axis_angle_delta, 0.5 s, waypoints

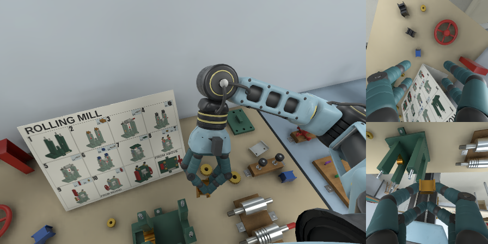R 247 -106 1087, -57 23 -79, -19 -97 -15, 20, tips 19 -17 130, 19 18 131, -19 5 126, -19 -5 126. L 332 399 1130, 0 0 -100, 87 50 0, 57, tips 18 37 131, 19 -36 131, -19 -37 131, -19 37 131. Base. Camera 125 -20 1485, 60 -17 -78, -28 -96 0

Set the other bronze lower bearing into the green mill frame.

right position: -4.0 4.7 -3.3; rotation: 0.28 0.21 0.94 12.8; gripper: 0.6; thumb: 0.0 2.8 -1.4; index: 0.0 -4.2 -2.8; middle: 0.0 -2.5 -1.7; ring: 0.0 2.5 -1.7
left position: 0.0 0.1 -0.1; rotation: -0.97 -0.23 0.02 0.1; gripper: 5.8; thumb: 0.0 0.1 0.0; index: 0.0 0.0 0.0; middle: 0.0 0.0 0.0; ring: 0.0 0.0 0.0
base: 0.0 0.0 0.0
